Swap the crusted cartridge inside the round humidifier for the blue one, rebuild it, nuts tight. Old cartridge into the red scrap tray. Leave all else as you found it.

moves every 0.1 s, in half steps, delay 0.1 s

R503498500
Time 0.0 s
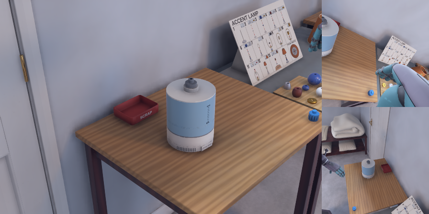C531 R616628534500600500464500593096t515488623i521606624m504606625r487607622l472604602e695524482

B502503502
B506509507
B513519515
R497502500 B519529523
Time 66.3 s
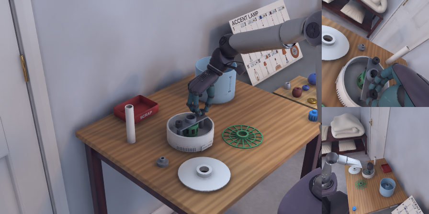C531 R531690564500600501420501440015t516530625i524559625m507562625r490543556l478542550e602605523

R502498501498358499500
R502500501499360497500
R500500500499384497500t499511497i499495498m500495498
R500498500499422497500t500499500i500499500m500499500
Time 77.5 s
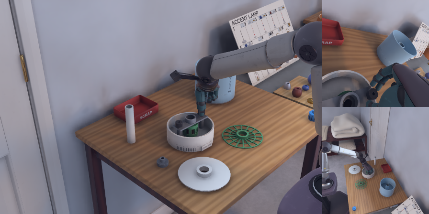C531 R531689565499600500527501596029t515525624i524569626m506568625r490540566l478539560e581599481

R501498498499642497500
R501500496498642499500
R501502496498642499500
R503502499498640499500
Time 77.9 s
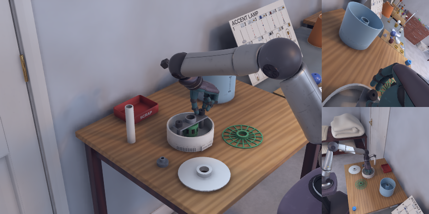C531 R531689565499600501586500550029t515525624i524569626m506568625r490540566l478539560e562610486

R503502499496632499500t500505500i500495500m500496500
R503500499496600500500i500494500m500495500
R503500499496562500500t500505500i500494500m500495500
Rt500504500i500494500m500495500
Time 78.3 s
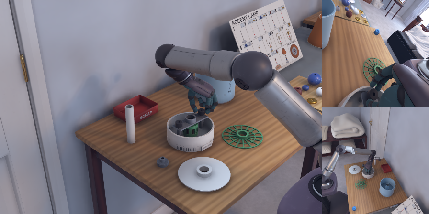C531 R531689565500600502600500491022t515528624i524565626m506565625r490540566l478539560e554619494

Rt500499500i500494500m500501500
Rt501504499i500498499m500498499
Rt501512497i499495498m500495498r500500498l501500498
Rt502514496m500494497r500500497
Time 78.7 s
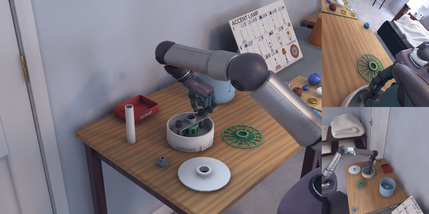C531 R531689565500600500598500479019t515529625i524561626m506564625r490540566l478539560e553621497

Rt502514496i498493498m500494498l501500497
R503500499500480500500t502514495i498492497m500493497r500500497l501500497
R503500499500440500500t502514496r500500497
R501498498500398500500r500500497l500500498
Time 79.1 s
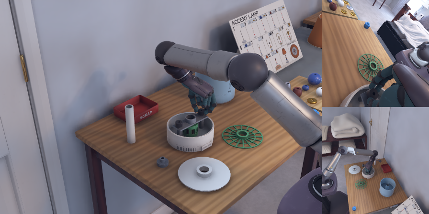C531 R531689565500600500598500480016t515531624i524561626m506563625r490540563l479539557e553621497

R500498500500370500500m500494498r500500497l500500498
R500498500500358500500t501517495m500493498l500500498
R500498500500354500500t501519494i498490497m500492497r500501497l500501498
R500498500502354501500t501520493m500491496l500501498
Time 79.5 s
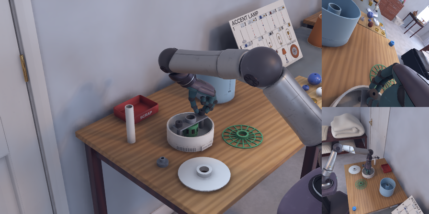C531 R531689565500600499588501548016t516531624i524561625m506563625r490540559l479539554e565608484

R501498498502354501500
R501498498502354501500m500492497r500501499l500501499
R499498497502354501500t501521493
R501498498502362501500
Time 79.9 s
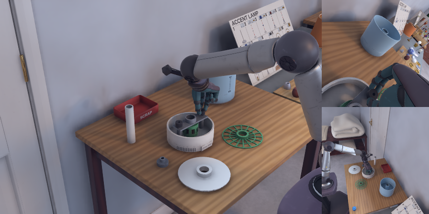C531 R531689564500600499527501596016t515530624i523560625m506562625r490541557l478541552e584597481

R501498498502380501500r499501499l500501499
R501498498501398503500
R501500498501412503500
R503500499501418503500
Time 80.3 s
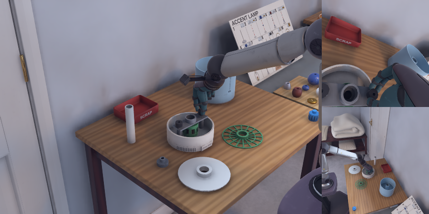C531 R530689564501600499468501595016t515531624i523561625m506562625r490542556l478542551e595594484

R503500499502422501500
R503498499502422501500
R502498501500422500500
R502500501499416502500
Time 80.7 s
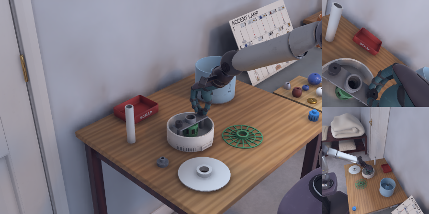C531 R531689564501600500428501569016t515531624i524561625m506562625r490542556l478542551e604593492

R502498501499410502500
R502498501499400502500
R501498498499386502500
R501498498499370502500
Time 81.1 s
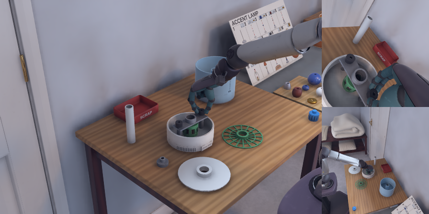C531 R531689564501600500404501527016t515531624i524561625m506562625r490542556l478542551e607595502

R503498499499360504500
R502498501497354503500
R502498501497354501500
R502498501498354499500
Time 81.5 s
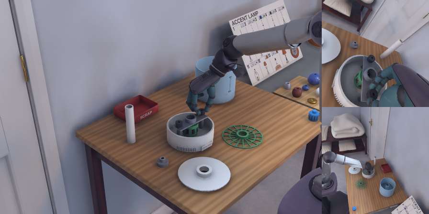C531 R531689564500600501411500455016t516530624i524561625m506562625r490542556l478542551e605603520

R502498501498354499500e436580595
R502500501499352497500
R502500501499352497500
R502500501499364497500
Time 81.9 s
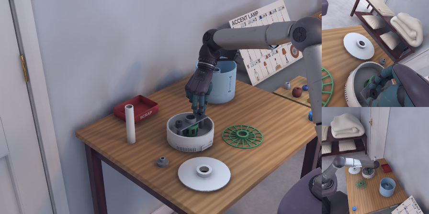C531 R531689564499600501460500408016t516531624i524561625m506562625r490542556l478542551e598611531

R502500501499402497500t499520493r500501500
hold
hold
hold
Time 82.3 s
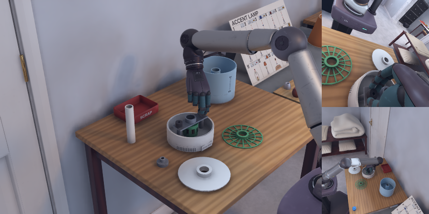C531 R531689564499600500521500402016t514531624i524561625m506563625r490543556l478542551e589620537

hold
hold
R501496498
R501492498
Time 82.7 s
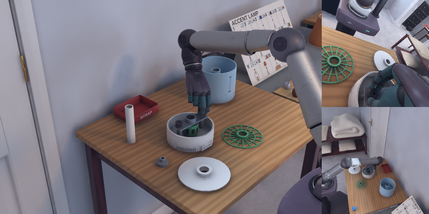C531 R531689564500600500522500403016t514531624i524561625m506563625r490543556l478542551e588620537

R501486498
R503484499
R503486499
R503490499t502519493m499490496
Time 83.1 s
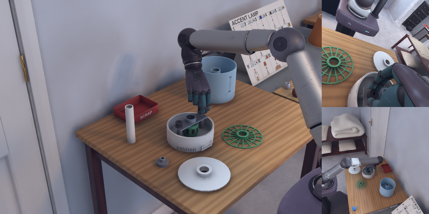C531 R531688564500600500522500403016t514531624i524561625m506563625r490543556l478542551e588620536

hold
hold
hold
R500488500500508500500
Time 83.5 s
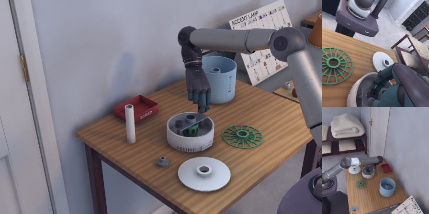C531 R531687564500600500522500403015t513531624i524561625m505563625r490543556l478542551e588620536

R496476499500522500500
R481460499500550500500
R460454498500578500500t503519494
R437466497500602500500
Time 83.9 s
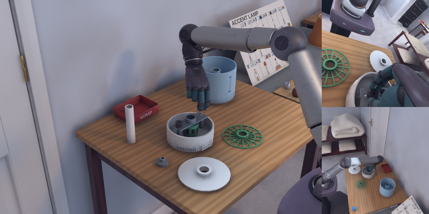C531 R529683564500600500508500400015t513531624i524561625m505563625r490543556l478542551e590618535

R420484497500614500500
R411504498500620500500
R406518499499622502500
R407530497499624502500
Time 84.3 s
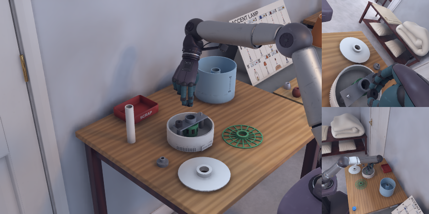C531 R517681564501600500450501414015t514531624i524561625m505563625r490543556l478542551e592613531

R410538496501624503500
R413544497501624503500
R417550498501624503500
R422556498501622503500e452474424
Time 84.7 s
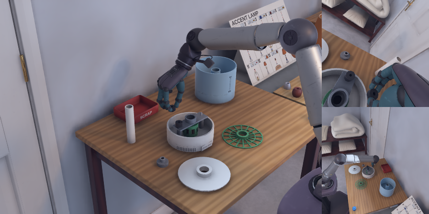C531 R503687564501600499407501464015t514531624i524561625m505563625r490543556l478542551e590608522

R426564498502622501500
R434568499504618501500
R443570498504614501500
R456564498506602502500
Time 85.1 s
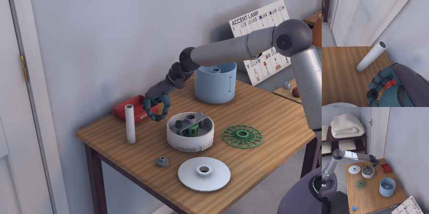C531 R491697564501600498404502528015t514531624i524561625m505563625r490543556l478542551e578606509

R468558499504588501500
R481546499504564501500
R492532499504542501500
R498520499
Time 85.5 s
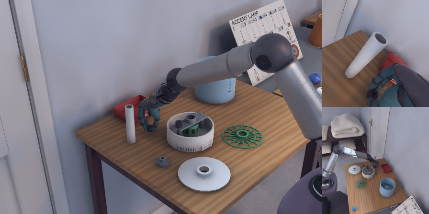C531 R486706563500600498427501568015t514531624i524561625m505563625r490543556l478542551e564611495

R503512499t502515496i499491497m500492497
Rt501506499i500497499m500497499
Rt500499500i500501500m500501500
Rt500498500i499503500m500503500
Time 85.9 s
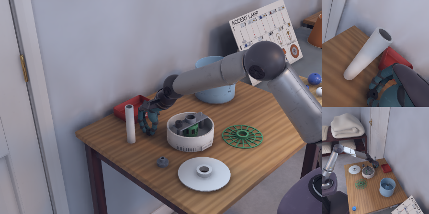C531 R485709563500600500431500572017t515530624i524561625m505563625r490543556l478542551e562612493

Rt500497500i499504500m500504500
R502500501
Rm500502500
Ri500503500r500500503l500498504
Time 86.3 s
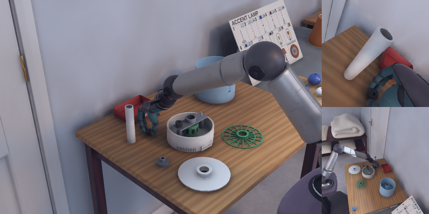C531 R485709563500600500431500572023t514527624i523565626m505567625r490543556l478542551e562612493

Rm501500500r500499504l500499503
Rr500498507l501498506
Rl501500503
Rr500500503l500500503
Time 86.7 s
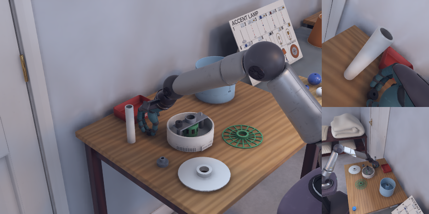C531 R485709563500600500431500572025t514527624i523568626m506567625r490541562l478540556e562612493

Rr500500502l500500502
Rr500500502
hold
R503492499500502500500t501496500i500502500m500503500l501500501
R503480499500508500500r500499501
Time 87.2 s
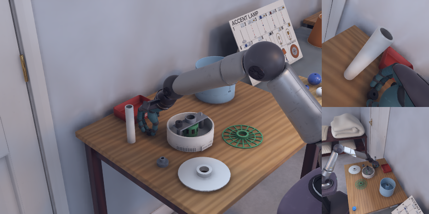C531 R485709563500600500431500572026t514527624i523568626m506567625r490541565l478540558e562612493

R503464499500526500500
R504448500500556500500t500499500l500499501
R508434495500584500500t500501500m500499500
R512422492500606500500
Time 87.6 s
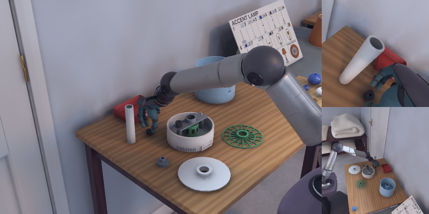C531 R486703563500600499449501586031t515523624i523570626m506570625r490540566l479539560e558614483

R520414486503618499500
R529416481503624499500
R540424474503626499500
R551436468503626499500
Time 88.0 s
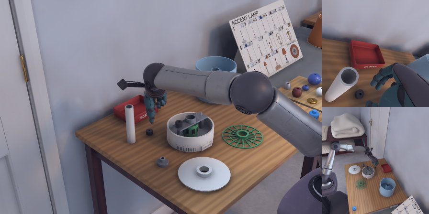C531 R489690561499600499511501599030t515524624i523570626m506569625r490540566l478539560e549624469

R558448464501626498500
R566460461501626498500e461554519
R571472459499626497500
R572484457499624497500
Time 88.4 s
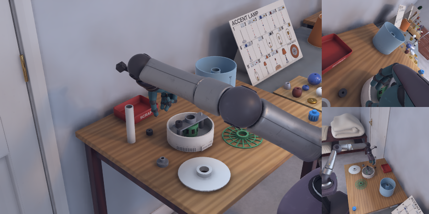C531 R497683556499600501565500576030t515524624i523570626m506569625r490540566l478539560e545630469

R569494458498616499500
R563502464498602499500
R551506472498582499500
R535508481496558499500
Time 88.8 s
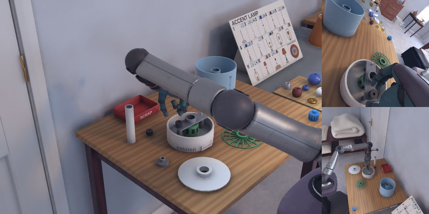C531 R507682550499600501597501525030t515524624i523570626m506569625r490540566l478539560e541634474

R523508490496538499500
R513506494
hold
hold
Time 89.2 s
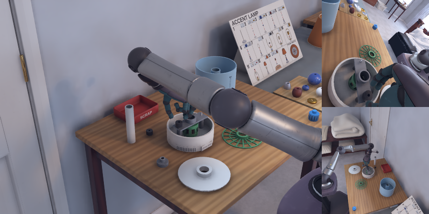C531 R511684548500600500600500504030t515524624i523570626m506569625r490540566l478539560e540635477

hold
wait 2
R503506499
R503516499t500501500i500499500m500499500
R503526499m500499500
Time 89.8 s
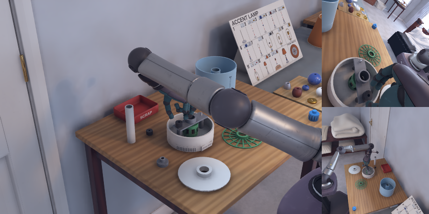C531 R511684548500600500600500503030t515524624i523570626m506569625r490540566l478539560e540636477

R504528500t500505500i500495500m500495500
R504526501i500495500m500495500
R504520501t500505500i500494500m500495500
R502512501t500504500i500494500m500495500
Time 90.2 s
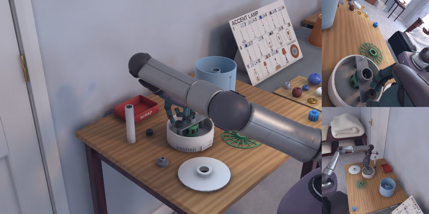C531 R511689548500600500600500503020t515529624i523564626m506564625r490540566l478539560e540637476

Rt500499500i500494500m500499500
Rt500504499i500498499m500498499
Rt501513496i499495497m500495497r500501498l501501498
Rt502521493i499492496m499491496r500500497
Rt502521493i498490497m499490496r500500497l501500497
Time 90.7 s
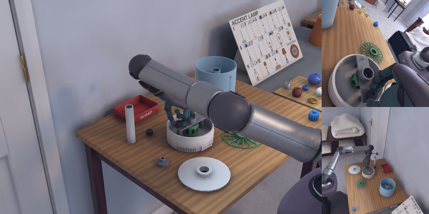C531 R511690548500600500600500503017t515530624i524562625m506562625r490540565l479539559e539637476

Rr500500497l501500497
Rr500500497
R503500499500476500500r500500497l500500498e502500473
R503500499502432501500r500500497l500500498
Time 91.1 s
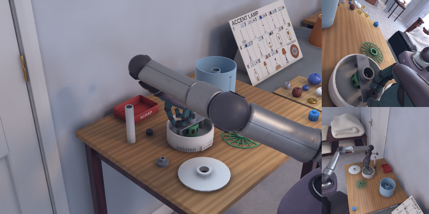C531 R511690548500600500600500504016t515531624i523562625m506562625r490540561l479539555e539637476

R503498499502388501500
R503498499502360501500r500501497l500501498
R503498499500350500500
R503498499501346498500
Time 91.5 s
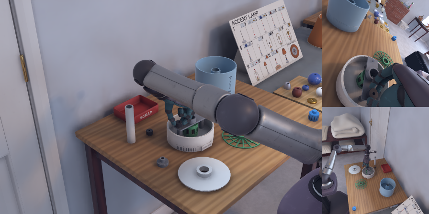C531 R511690548499600500583501556016t516531624i523562625m505561625r490540558l479540553e548628460

R503498499503346499500m500492497r500501499l500501499
R503500499503346499500
R503500497502348501500
R503502497500350500500t500520493i499490496r499501499l500501499
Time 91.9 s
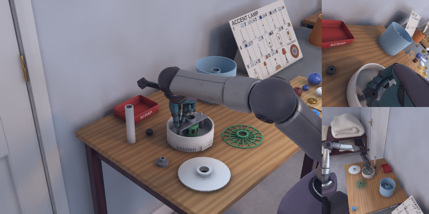C531 R511690548500600499514501599016t516530624i523562625m505561624r490541557l478541552e567610457

R503502497501360503500
R503500497501378503500
R503500497503396503500
R503498499501408503500
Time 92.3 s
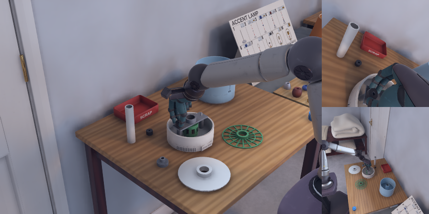C531 R511690547501600499443501582016t517531624i524562625m505561624r490542556l478542551e587596475

R503498499501412503500
R504498500499412502500
R504498500499412502500
R504498500499404502500e507508571
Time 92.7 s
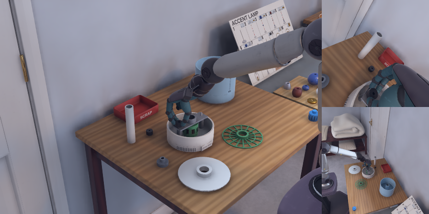C531 R511690547501600500411501547016t516531624i524563625m505561625r490542556l478542551e595594488

R502498501497390501500t498519494i498489497m501492497r500501499
R502498501497374501500
R502498501497360503500
R502498501497352503500
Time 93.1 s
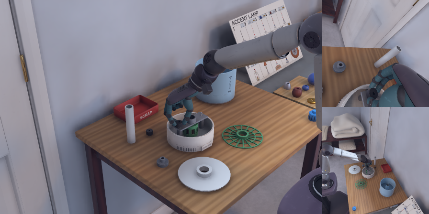C531 R511690547502600501400502498016t515531624i524562625m506562625r490543556l478542551e594596497

R504498501495348502500
R504500501496346500500
R504500501496346499500e420584592
R504500501496346499500
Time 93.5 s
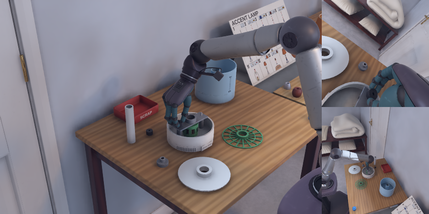C531 R511690547500600502440501420016t514530624i523562625m506561625r490543556l478542551e583607517

R503500503496348499500
R501500503497364497500t501514496i499494498m500495498
R502500501497404497500t500503499i500498499m500499499
R502500501499446497500t500498500i500501500m500501500
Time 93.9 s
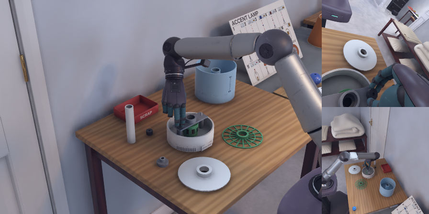C531 R511690548499600501508501400016t515530624i523562625m506562625r490543556l478542551e574617523

Rt499496500i500503500m500503500
Rt499495500i500504500m500505500
Rm500504500
Rt500498500m500503500r500499501l500499501
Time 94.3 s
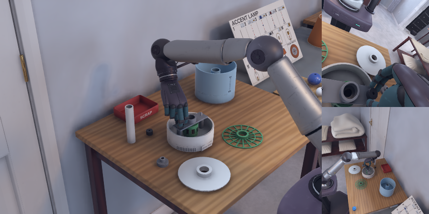C531 R511690548500600500531500405023t515527624i524566625m507565625r490543556l478542551e570621524

Ri500501500r500499502l500500503
Ri500501500m500501500r500500505l500499504
R504498500500532500500r500499504l501498506
R504498500500578500500i500501500r500498507e538464489
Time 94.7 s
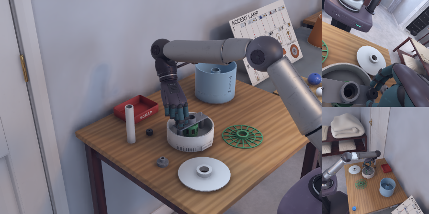C531 R511690548500600500531500405028t515524624i524568625m507568625r490542559l478541554e570621524

R504496500500620500500r500499505l501499502
R504496500500642500500r500499504l500500502
R503496499499650502500r500500502
R503498499499654502500
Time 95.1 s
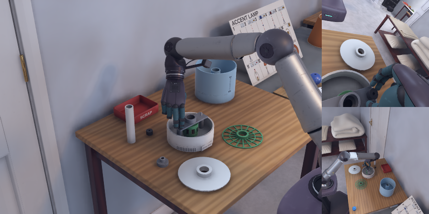C531 R511690548501600501482501402029t515524624i524569625m507568625r490540565l478540558e577614521

R503498499499654502500
R504498500499656502500l501499501
R504498500501654503500
R504498500501652503500
